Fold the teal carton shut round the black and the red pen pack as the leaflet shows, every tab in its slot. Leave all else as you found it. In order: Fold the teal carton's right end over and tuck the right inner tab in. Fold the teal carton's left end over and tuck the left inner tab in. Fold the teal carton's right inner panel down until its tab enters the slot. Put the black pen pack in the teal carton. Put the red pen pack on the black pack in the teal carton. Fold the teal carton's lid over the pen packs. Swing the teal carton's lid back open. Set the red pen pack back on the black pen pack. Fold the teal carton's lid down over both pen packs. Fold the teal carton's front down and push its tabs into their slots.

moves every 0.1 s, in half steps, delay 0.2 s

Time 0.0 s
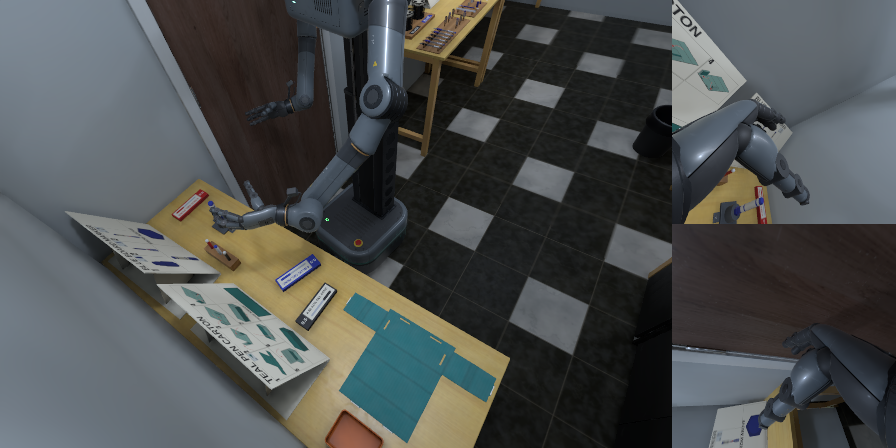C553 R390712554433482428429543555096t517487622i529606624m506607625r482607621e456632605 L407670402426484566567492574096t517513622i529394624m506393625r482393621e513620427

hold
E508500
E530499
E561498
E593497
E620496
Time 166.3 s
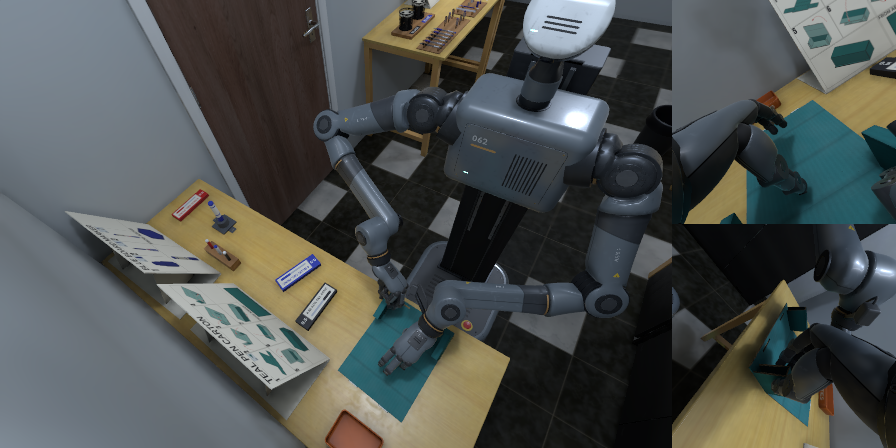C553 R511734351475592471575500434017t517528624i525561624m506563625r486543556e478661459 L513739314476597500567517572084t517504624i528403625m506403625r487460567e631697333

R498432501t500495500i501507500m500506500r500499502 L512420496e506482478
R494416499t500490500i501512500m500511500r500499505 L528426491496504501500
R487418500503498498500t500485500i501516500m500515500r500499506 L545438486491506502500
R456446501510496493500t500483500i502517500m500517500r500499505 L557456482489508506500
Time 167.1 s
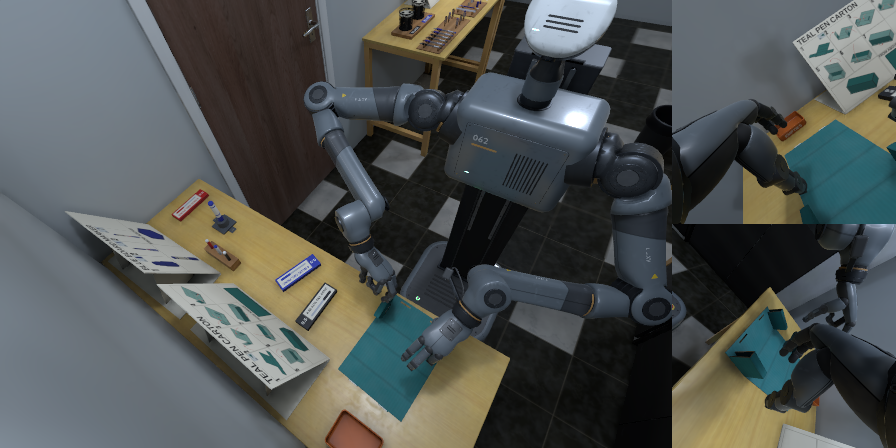C553 R499714352480595478577501436068t517504624i527589625m506589625r487541564e473640459 L528711309471596493571526566084t517503624i528403625m506403625r487460567e646690325

R381498505523494480500r500500501 L576478478485512506500e596454511
R381502502523494480500 L578478477485510506500e593448517
R380514503523494480500 L578478477485510506500
R405544504518496484500 L576478478485510506500
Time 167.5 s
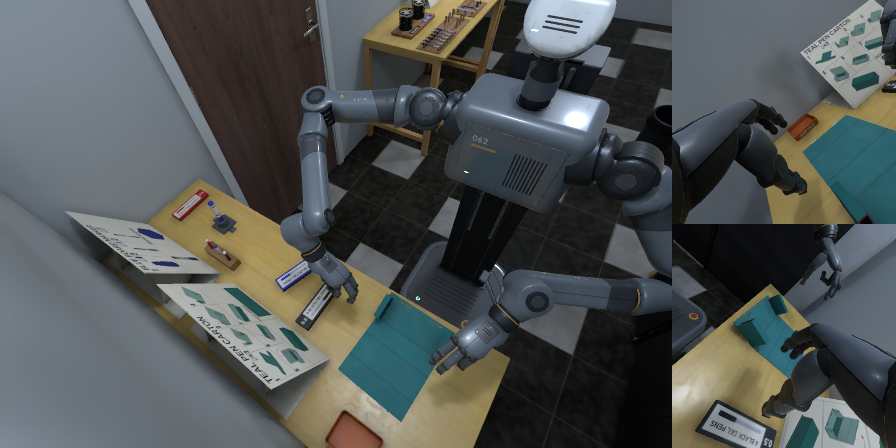C553 R473713353495600492579499439081t517498624i528595625m506595625r487540566e471639453 L544706303466593484574537556084t517503624i528403625m506403625r487460567e666682326

R445586504511498492500 L578478477485512506500
R480586503 L558484484489510506500
R495546504504500502500 L528494494
hold
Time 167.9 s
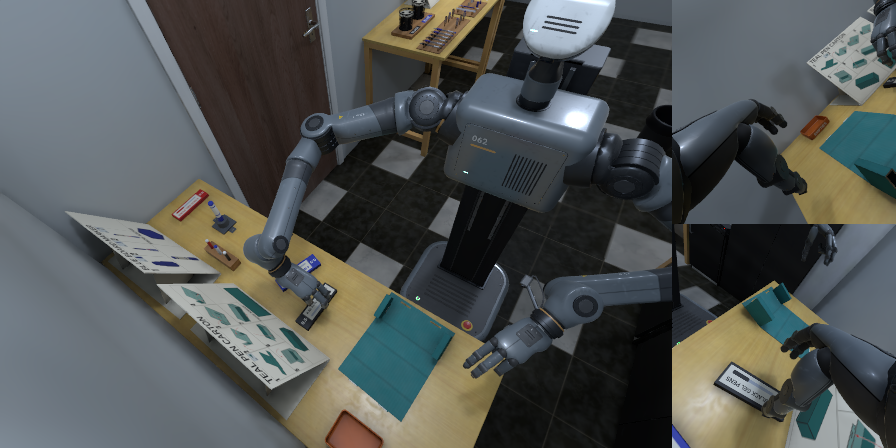C553 R456725353506600502581497442081t517498624i528595625m506595625r487540567e470650439 L560701298460589477577546544084t517504624i528403625m506403625r487460567e686668333

L499500498
hold
hold
L502500499
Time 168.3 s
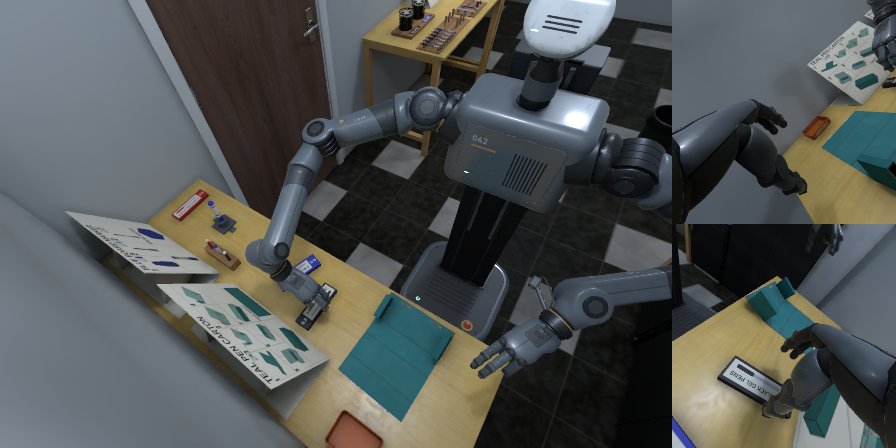C553 R456728353504600503581498442081t517498624i528595625m506595625r487540567e471652436 L562700298459588477577547543084t517503624i528403625m506403625r487460567e689665335

L503500498
hold
hold
hold
R500526503t500504500i499495500m500496500
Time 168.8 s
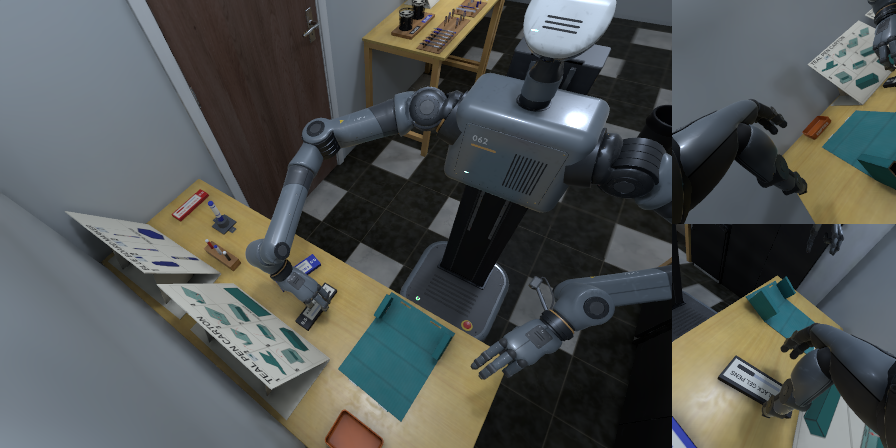C553 R456728354504600503581498442081t517498624i528595625m506595625r487540567e471652437 L562700298459588477577547543084t517503624i528403625m506403625r487460567e689665335

R500550503
R499558506i499495500m500496500
R498552504t500503500i500497500m500496500
R500542503t500503500
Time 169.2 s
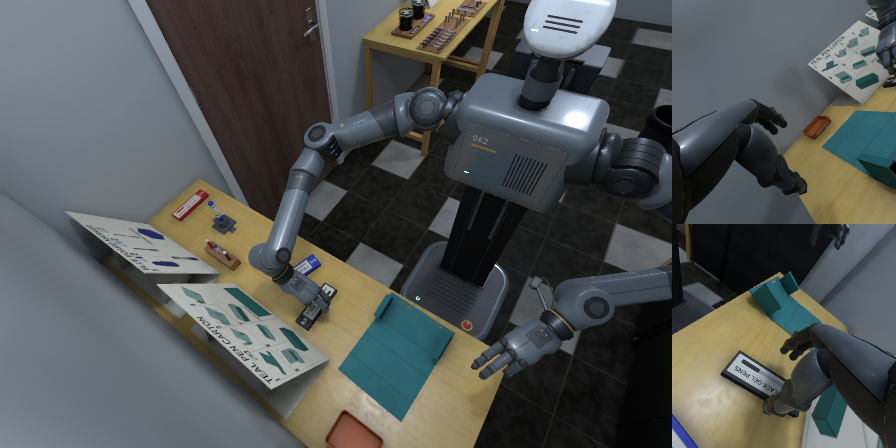C553 R456734354504600504581499442075t517501624i528591625m506592625r487540567e472655435 L563700298459588477577547543084t517503624i528403625m506403625r487460567e689665335

R501534502t500499500m500500499
R501530502t500503500i500497500m500498499r500500499
R500526500t500501500i500499500m500499500r500499500
R500514500i500499500r500499500
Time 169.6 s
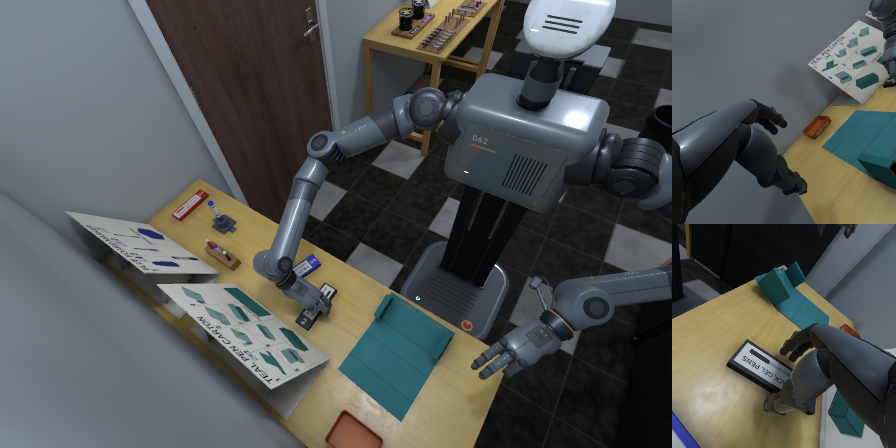C553 R455744355505600503581498442069t517503624i527589625m506589625r487540567e473660433 L562700298459588477577547543084t517503624i528403625m506403625r487460567e689665335

Rt500506500i500497500m500497500r500500499
Rt500501500i500501500m500501500r500501500
Rm500501500
Rr500500501
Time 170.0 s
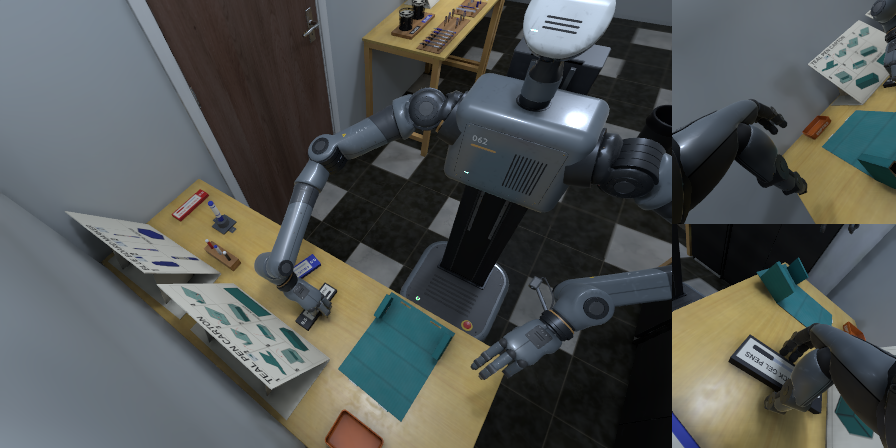C553 R455747355504600503581498442063t517507624i527586625m506587625r487540566e474662431 L562700298459588477577547543084t517503624i528403625m506403625r487460567e689665335

hold
Rt500504500i499494500m500494500
R500500500t500510500i499488500m500489500
Rt500510500i499488500m500488500
Rt500510500i500495500m500495500
Rt500498500
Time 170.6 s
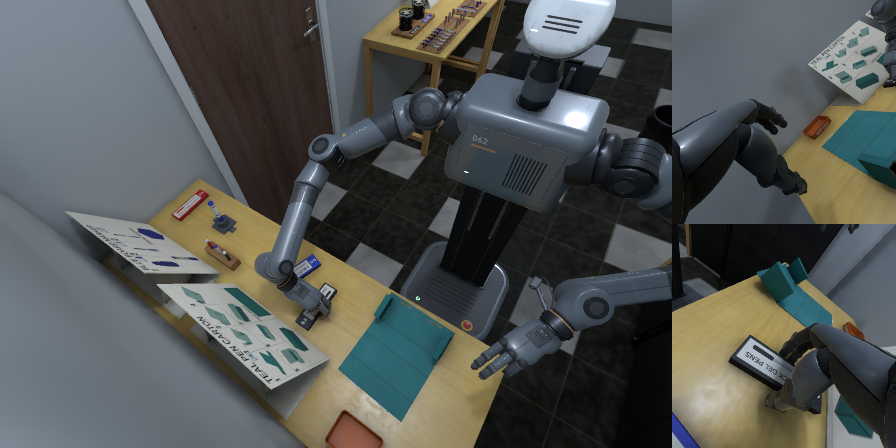C553 R455747355504600503581499442060t517508624i527584625m506585625r487540567e474662431 L562700298459588477577547543084t517503624i528403625m506403625r487460567e689665335

Rt500503499i500498499m500498499r500500499
Rt501508499i500495500m500495499r500500497
Rt501513498i500494499m500494498
Rm500495499r500500497
Rt501514498i499492499m500493499r500500497
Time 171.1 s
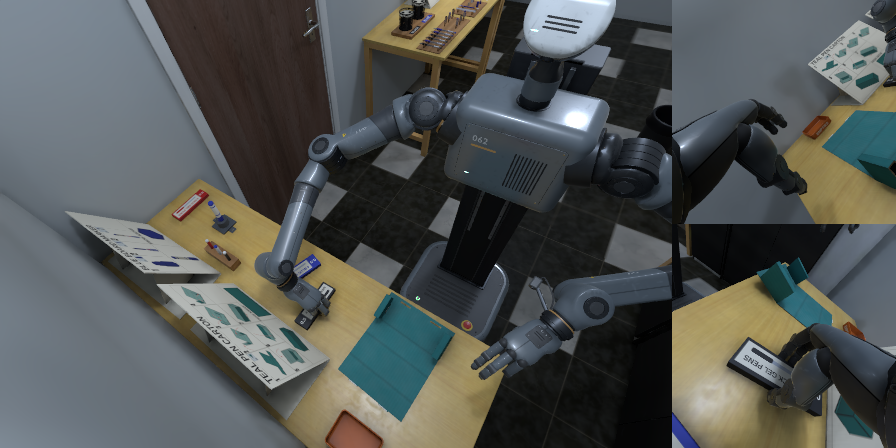C553 R455747355504600503581499442047t517514624i526577624m506577624r487540566e474662431 L562700298459588477577547543084t517503624i528403625m506403625r487460567e689665335

Rr500500497
Rr500500497
R500496500m500493498r500500497
R500488500
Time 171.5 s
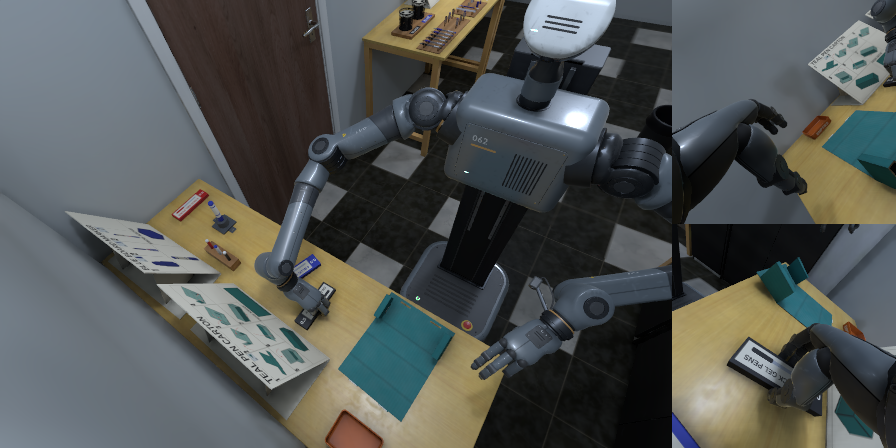C553 R455747355504600503581499442045t517515623i526576625m506576625r487540561e474662431 L562700298459588477577547543084t517503624i528403625m506403625r487460567e689665335

R500476500r500501498
R500462500e490476510
R500450500e488468514
R500436500r500501499
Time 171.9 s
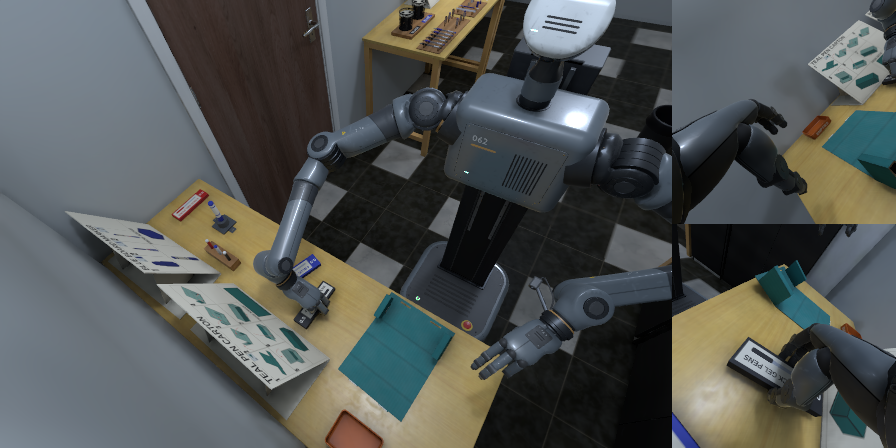C553 R455744355504600503581499441045t517515623i526576625m506576624r487541558e474661433 L562700298459588477577547543084t517503624i528403625m506403625r487460567e689665335

R500446500
R500472500
hold
L500500500
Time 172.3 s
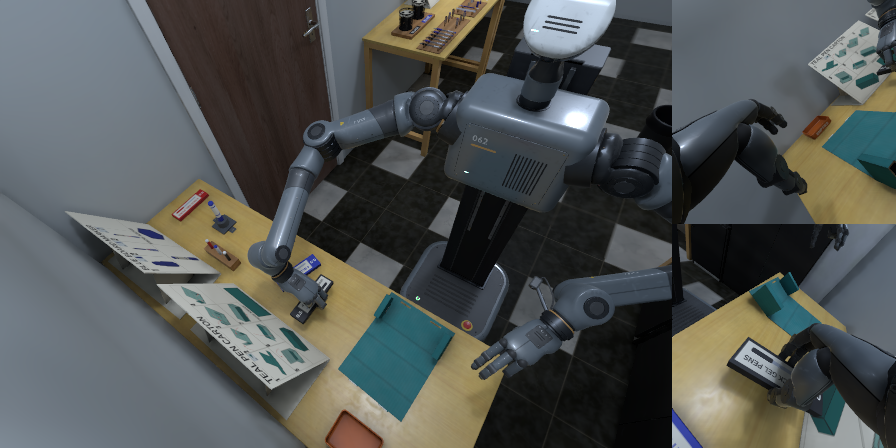C553 R455733355504600503581499441045t517515623i526576625m506576624r487542557e471654436 L562700298459588477577547543084t517503624i528403625m506403625r487460567e689665335

hold
R519486496499506498500
R556460488497522500500
R584448482497536502500
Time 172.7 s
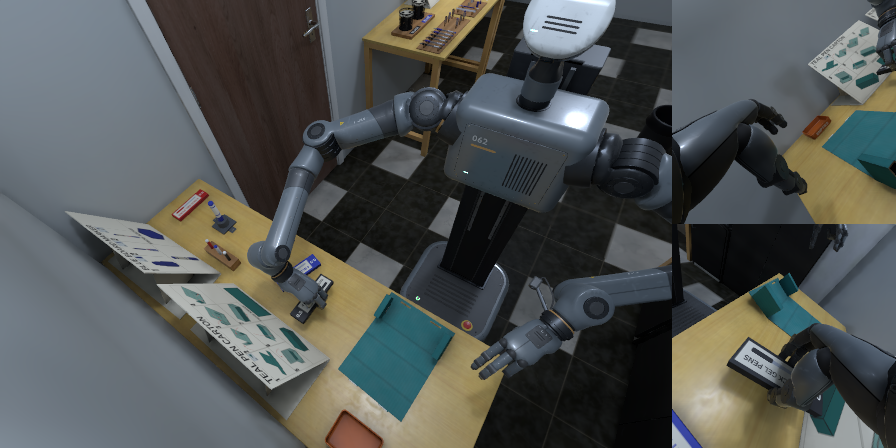C553 R456732354505600503581498441045t517514623i526576625m506576624r487542557e471654436 L562700298459588477577547543084t517503624i528403625m506403625r487460567e689665335

R600456480496546501500
R598474481494550499500e502452549
R585490483496548498500e503464533
R575496483494548499500
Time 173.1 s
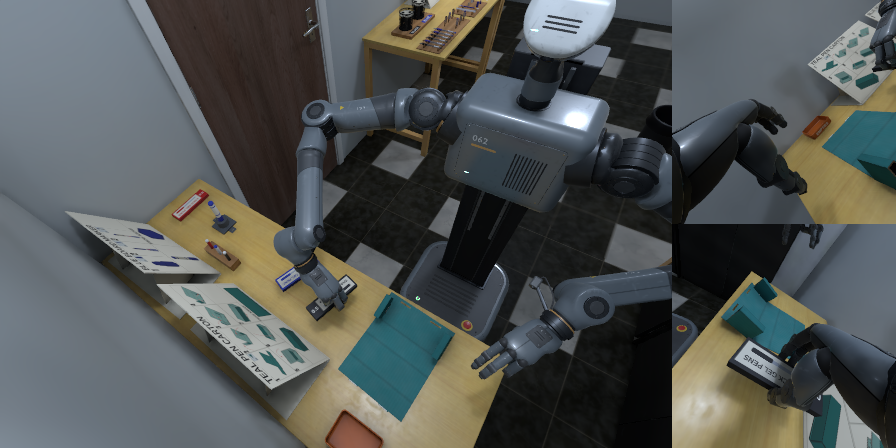C553 R474723350504600500560498420045t517515623i526576625m506576624r487542557e471647448 L563700298459588477577547543084t517503624i528403625m506403625r487460567e689665335

R569502485494544499500
R568502487493540498500e510538520
R570504487493542498500e521582524
R575504486494548499500e535618523
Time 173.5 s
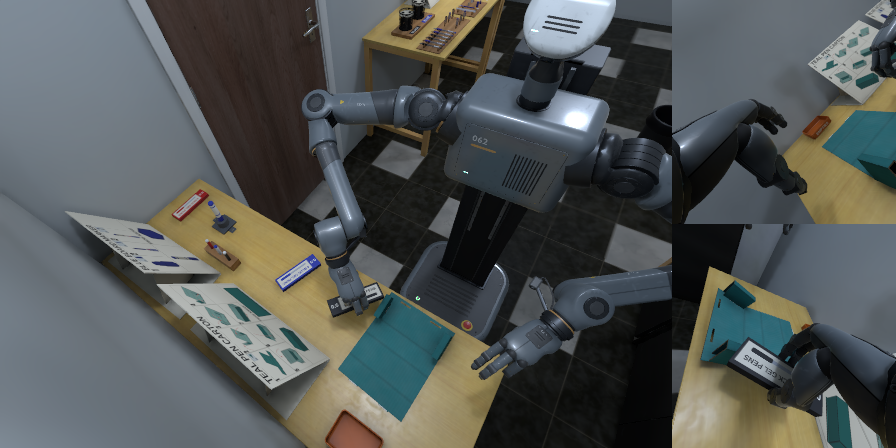C553 R490722347504600496530495405045t517514623i526576625m506576624r487542557e472642454 L563700298459588477577547543084t517503624i528403625m506403625r487460567e689665335

R578504484494556499500e547634509
R578504481493560500500
R583504480494558502500
R584504482496558501500
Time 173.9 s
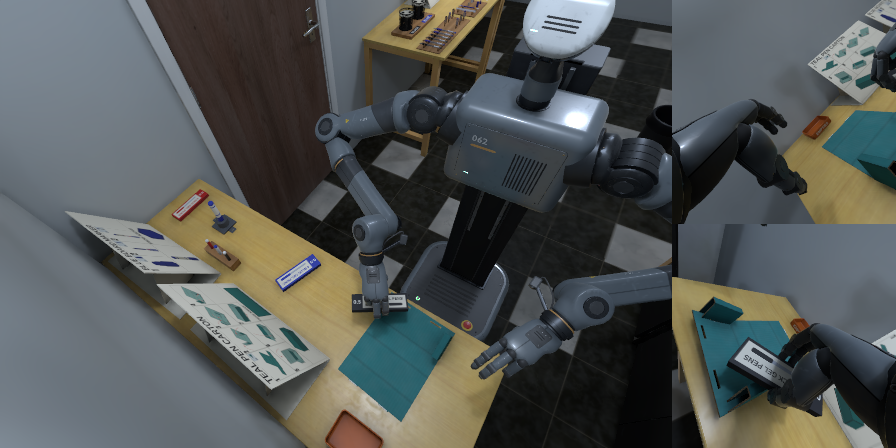C553 R505723344503600492498492400045t517514623i526576625m506576624r487542557e478664458 L562700298459588477577547543084t517503624i528403625m506403625r487460567e689665335

R587506482496558501500
R588506481496558501500
R580504483496548501500
R546502491498524501500e543530455
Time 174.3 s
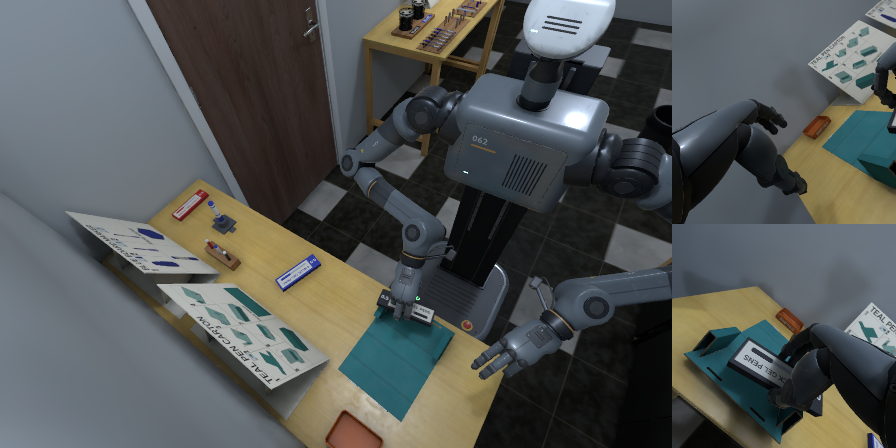C553 R525723339498599486450487414045t517515623i526576625m506576624r487542557e495691449 L562700298459588477577547543084t517503624i528403625m506403625r487460567e689665335

Re510504483
R498502501503500500500
hold
hold
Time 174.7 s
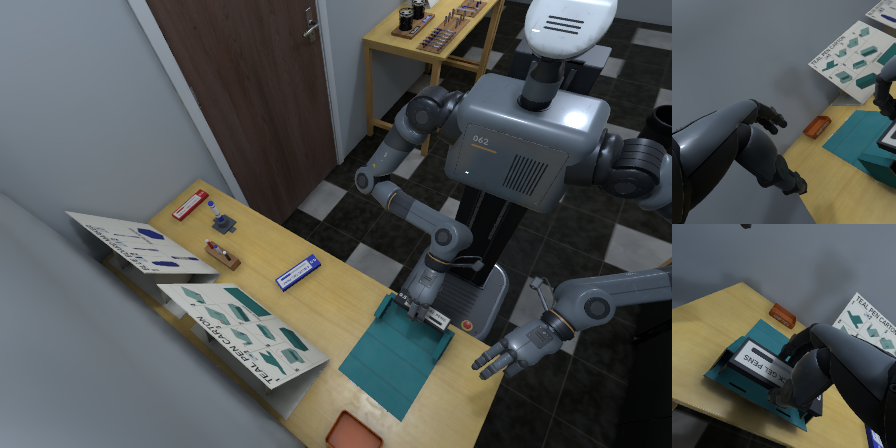C553 R533723337495599485437486424045t517514623i526576625m506576624r487542557e506700439 L563700298459588477577547544084t517503624i528403625m506403625r487460567e689665335

R487532490508498494500
R474564482514496489500
R479568486512496489500
R491560494505498494500e500498503
